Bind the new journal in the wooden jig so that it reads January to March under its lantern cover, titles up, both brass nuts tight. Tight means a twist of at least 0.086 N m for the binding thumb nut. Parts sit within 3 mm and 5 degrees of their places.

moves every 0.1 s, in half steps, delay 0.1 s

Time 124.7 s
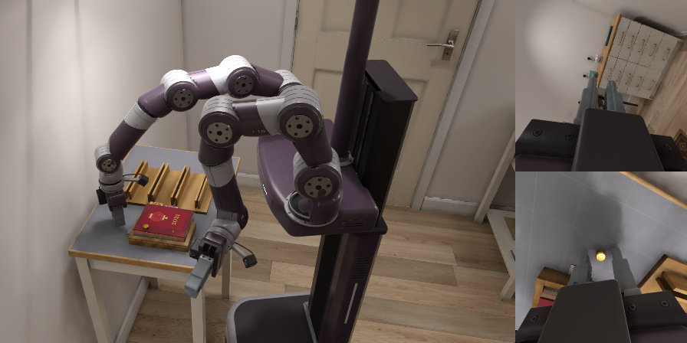C538 R408754509500600501457500590032e457650526 L475703406465508407490599512014e489631462

R502510501
hold
hold
R502498501500500500468
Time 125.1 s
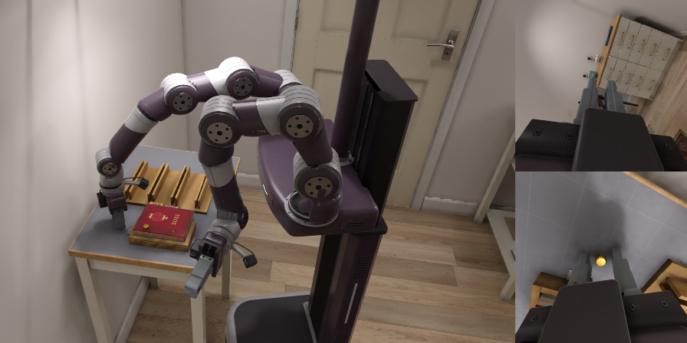C538 R409756509500600501457500590032e457651526 L475703406465508407490599512014e489631462

hold
hold
hold
R503494499
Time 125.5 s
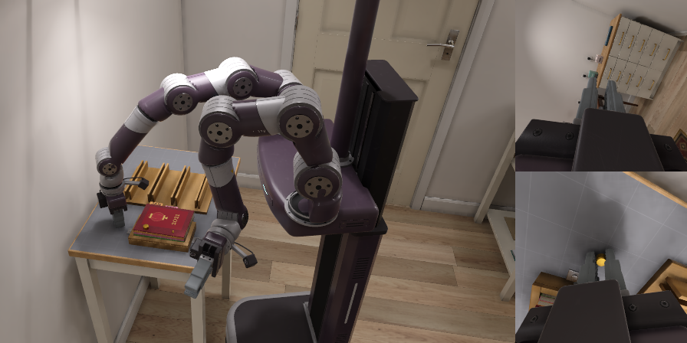C538 R409756509500600501457500590015e457651526 L475703406465508407490599512014e489631462

R504476500498496499500
R510456497500490500500
R519446495500480500500
R530448490500470500500
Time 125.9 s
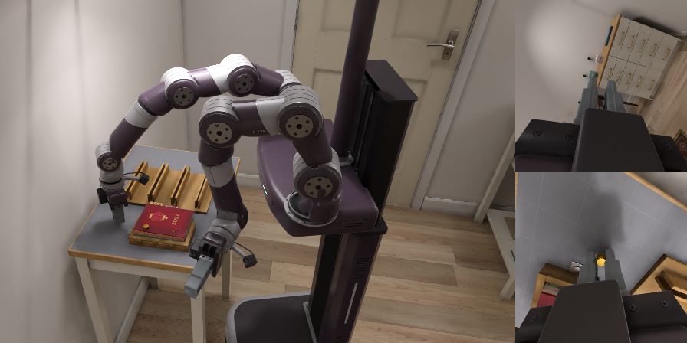C538 R410749509500600500450500587015e459644526 L475703406465507406490599512014e489631462

R537452487501462498500
R541456484501460498500
R543462483501460498500
R548466482501460498500
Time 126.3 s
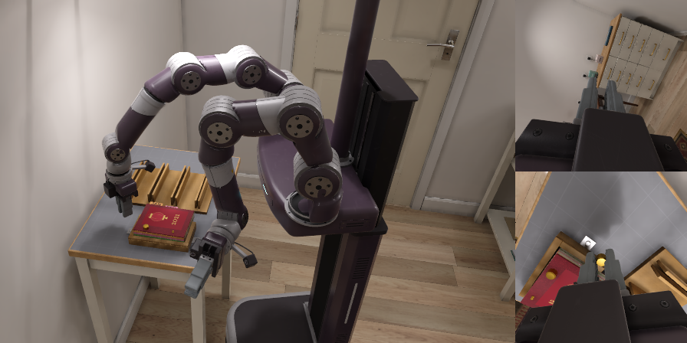C538 R418740505500600500428500570015e464633524 L475703406465507406490599512014e489631462

R553470480501460498500
R556472477500460500500
R558478478500460500500
R559484476499460497500
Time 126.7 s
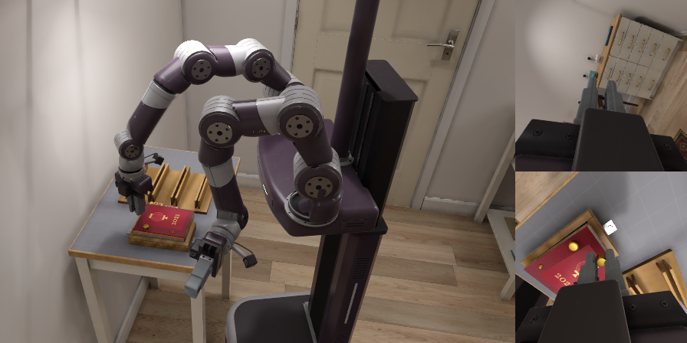C538 R429734501500600500411499546015e471624522 L476703406465507406490599512014e489631462

R559490476499460497500
R561496477501460498500
R556502479500462500500
R550506481500466500500
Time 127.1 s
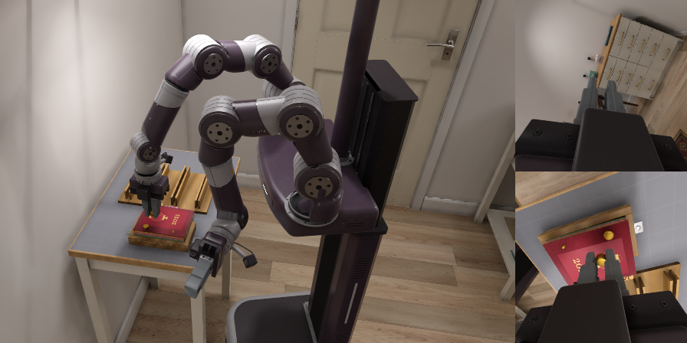C538 R440733496500600501402500519015e477620518 L475703406465508406490599512014e489631462

R543508483498470499500
R536508486501472498500
R530508488500476500500
R525510491500480500500
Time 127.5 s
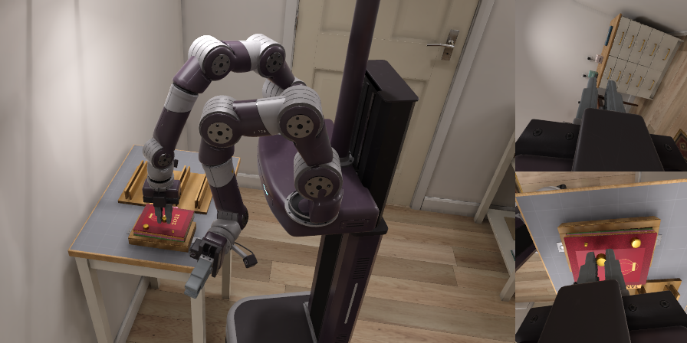C538 R448735492500600501400500499015e480620515 L475703406465508407490599512014e489631462

R522510494498484499500
R519508495498486499500
R515508495500492500500
R510506496500496500500
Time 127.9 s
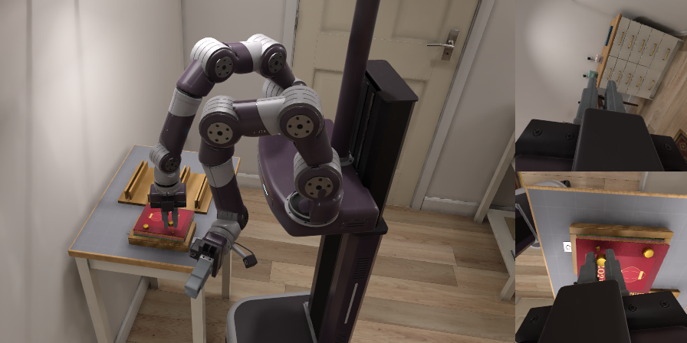C538 R452738491501600500401501489015e481621514 L475703406465508407490599512014e489631462

R507504498
hold
hold
hold
R501500503
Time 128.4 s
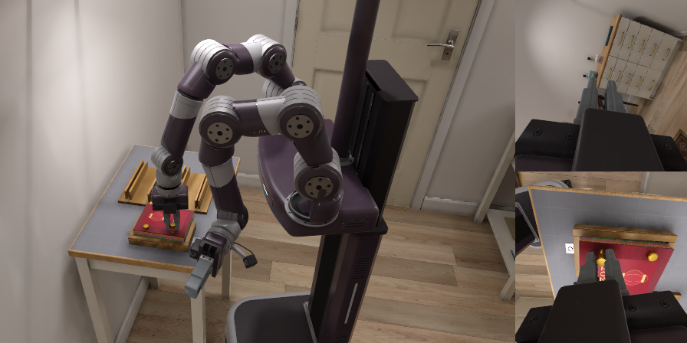C538 R452738490501600500401501489015e481621513 L475703406465508407490599512014e489631462

R502504501
R500508500
R500510500
R502508501501506503500
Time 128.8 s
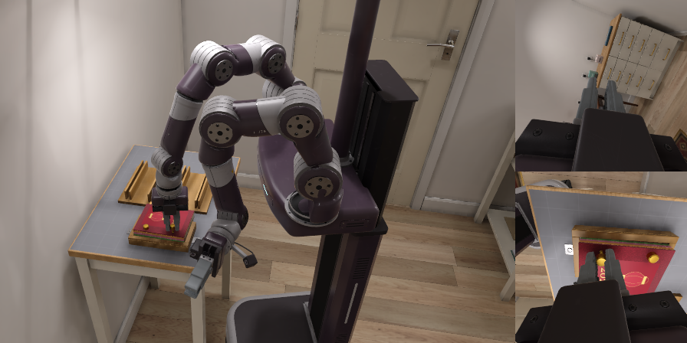C538 R452740490501600500401501489015e480622513 L475703406465508407490599512014e489631462

R502508501501516503500
R502508501500526500500
R501508503500534500500
R501506503500530500500
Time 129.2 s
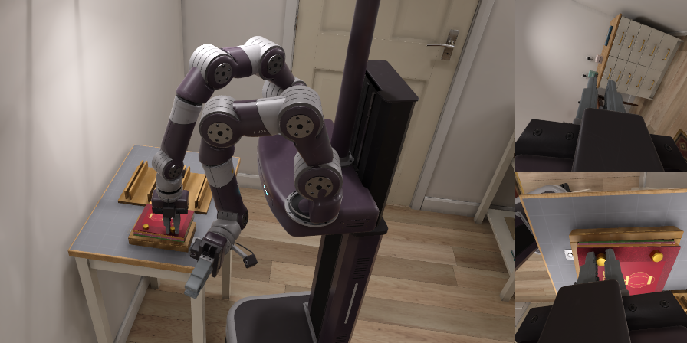C538 R452742490500600501400500506015e480624512 L476703406465508407490599512014e489631462

hold
hold
hold
R502498501500546500500
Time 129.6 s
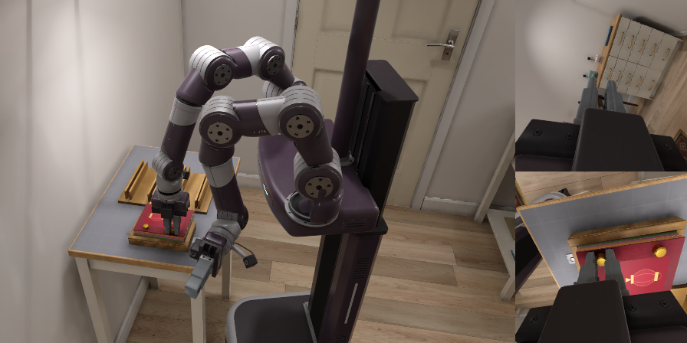C538 R452743490500600501401500512015e480624512 L476703406465508407490599512014e489631462

R502498501499590502500
R502498501499610502500
R502498501498612499500
R502498501498612499500
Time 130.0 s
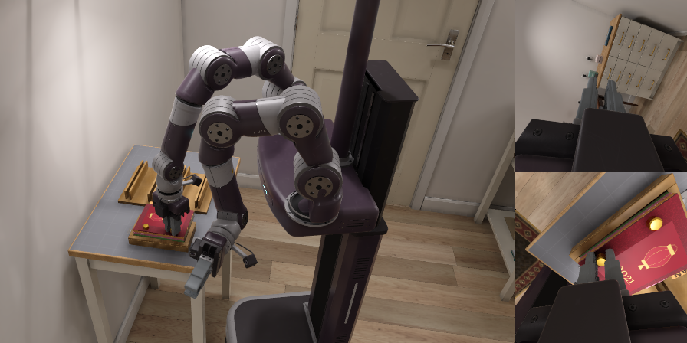C538 R452743490500600501433500574015e480624512 L475703406465508407490599512014e489631462

R502498501500612500500
R502498501500612500500
R502498501497612501500
R501498503499614502500
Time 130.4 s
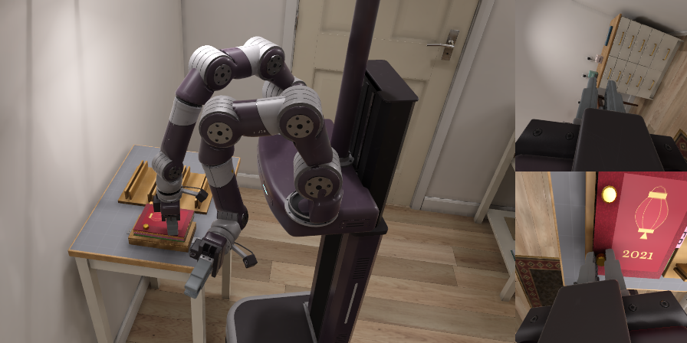C538 R452743490500600500508499600015e480624512 L475703406465508407490599512014e489631462

R501498503500614500500
R502498501500612500500
R500498500499612502500
R500498500499612502500
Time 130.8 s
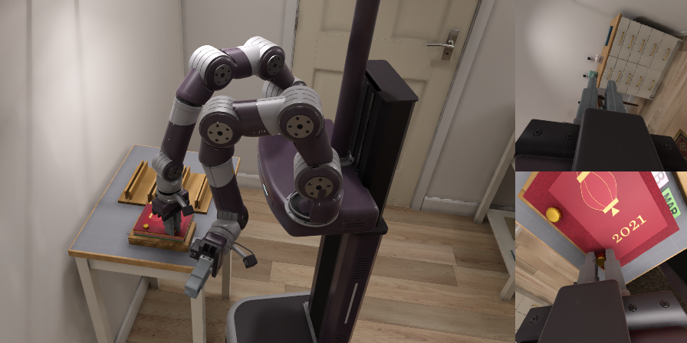C538 R452743490500600501578499563015e480624512 L475703406465508407490599512014e489631462

R502498501499612502500
R502498501499614502500
R502498501499612502500
R501498503499612502500
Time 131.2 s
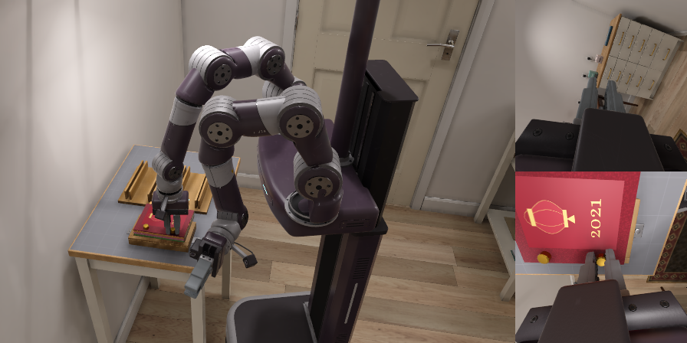C538 R452743490500600501599500486015e480624512 L475703406465508407490599512014e489631462

R501498503500606500510
R502498501500568500509
R500498500500526500500
hold
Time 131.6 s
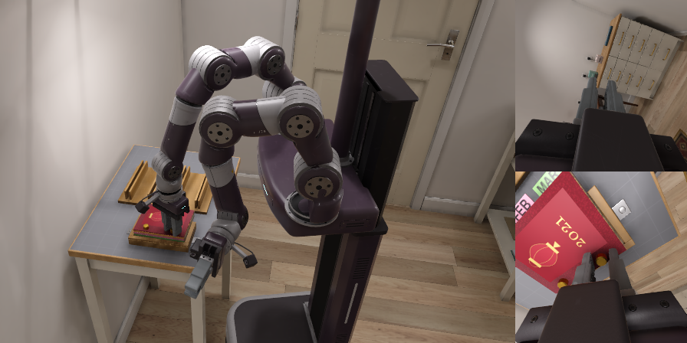C538 R452743490501600500580500440024e480625512 L475703406465508407490599512014e489631462

R501500503499492502500
R503500503499454502500
R504498501500412500500
R502498501500390500500
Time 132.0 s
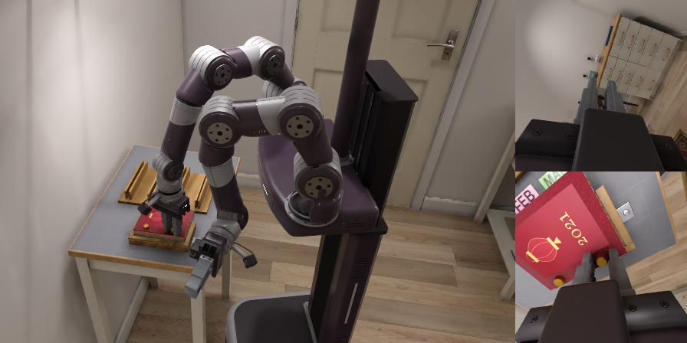C538 R452743490500600500595500467024e480624512 L476703406465508407490599512014e489631462

R500498500500384500500
R501498503500384500500
R502498501500384500500
R502498501500386500500
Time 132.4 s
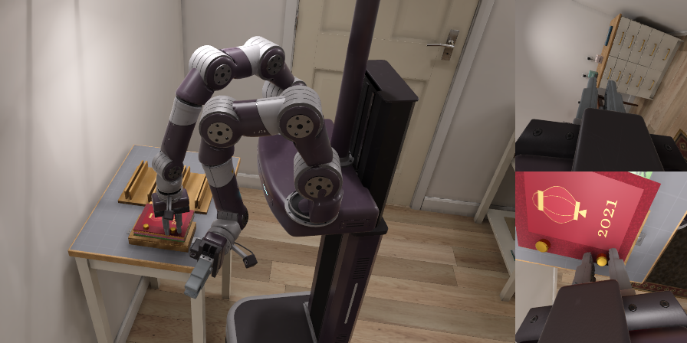C538 R452743490500600500588500548024e480624512 L475703406465508407490599512014e489631462

R502498501500386500500
R501498503500384500500
R501498503500384500500
R502498501500386500500
